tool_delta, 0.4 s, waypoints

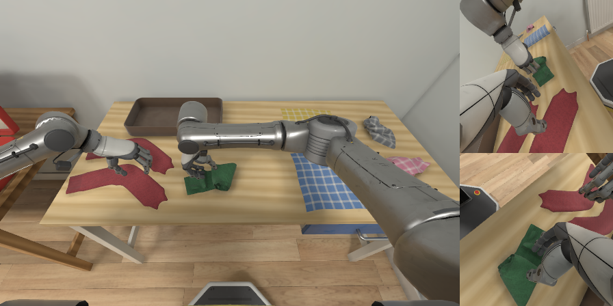R -78 577 395, 53 84 9, -83 54 -12, 41, tips 14 22 134, 25 79 136, 7 79 136, -12 76 132. L -313 534 365, -1 100 1, -96 -1 -28, 52, tips 13 -17 134, 25 -85 136, 7 -85 135, -12 -85 131. Base. Head 0 50. Camera 1467, 0 77 64, 100 0 0

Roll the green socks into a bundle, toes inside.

R502443510447503508504t499497500i500501500m500502500r500505500 L500500500500500500499t500501500i500501499m499501500r500500501 B500500500
